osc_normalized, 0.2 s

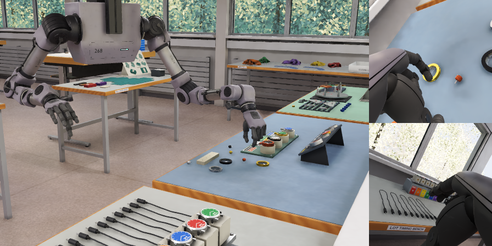R 363 -300 190, 61 13 -78, 79 -16 59, 96, tips 15 -12 123, 26 105 124, 5 106 125, -16 106 122, -40 102 103. L 553 391 59, 0 0 -100, -96 26 0, 37, tips 15 -11 114, 24 -81 115, 5 -43 74, -11 -40 66, -27 -38 59. Base. Camera 1738 -786 563, -79 56 -24, 58 82 1

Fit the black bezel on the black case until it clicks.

[0.000, 0.000, 0.000, 0.000, 0.000, 0.000, -1.00, 0.000, 0.000, 0.000, 0.000, 0.000, 0.000, 0.000, 0.000, 0.000, 0.000, 0.000, 0.000, 0.000, 0.000, 0.000, -0.021, -0.292, -0.001, 0.003, -0.002, -0.012, 0.23, 0.000, 0.000, 0.000, 0.000, 0.000, 0.000, 0.000, 0.000, 0.000, 0.000, 0.000, 0.000, 0.000, 0.000, 0.000, 0.000, 0.000, 0.000]
